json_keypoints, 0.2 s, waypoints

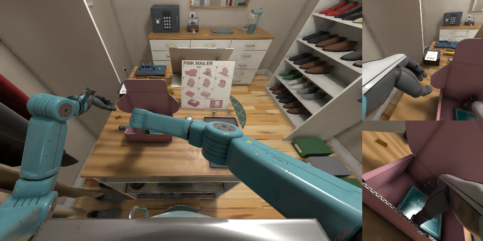R 514 163 31, 0 1 -100, 100 3 0, 96, tips 15 -7 124, 21 102 126, 5 105 125. L 528 314 178, 38 -46 -81, -78 -62 -1, 26, tips 16 -27 125, 21 -68 126, 4 -67 125. Base. Head 0 50. Camera 127 0 553, 64 0 -77, 0 -100 0
{"right": {"points": [513.9, 162.0, 150.6, 456.2, 161.5, 30.5, 571.9, 164.5, 30.7], "thumb": [15.0, -7.4, 124.5], "index": [21.4, 101.9, 125.5], "middle": [5.1, 104.8, 125.0]}, "left": {"points": [483.2, 368.5, 274.4, 510.2, 299.3, 177.4, 546.2, 327.8, 177.9], "thumb": [15.6, -26.5, 124.7], "index": [20.7, -67.6, 125.6], "middle": [3.9, -67.3, 125.3]}, "base": [0.0, 0.0, 0.000], "head": [-0.001, 0.872]}

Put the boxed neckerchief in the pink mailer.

{"right": {"points": [504.4, 162.1, 178.4, 458.3, 161.7, 55.3, 565.8, 164.6, 62.1], "thumb": [15.0, -3.3, 124.5], "index": [21.4, 97.9, 125.5], "middle": [4.0, 99.2, 125.0]}, "left": {"points": [483.1, 368.4, 274.5, 510.0, 299.1, 177.4, 546.4, 327.9, 178.0], "thumb": [15.7, -27.1, 124.7], "index": [20.7, -67.5, 125.6], "middle": [3.7, -67.9, 125.3]}, "base": [-0.1, 0.0, 0.000], "head": [-0.003, 0.872]}
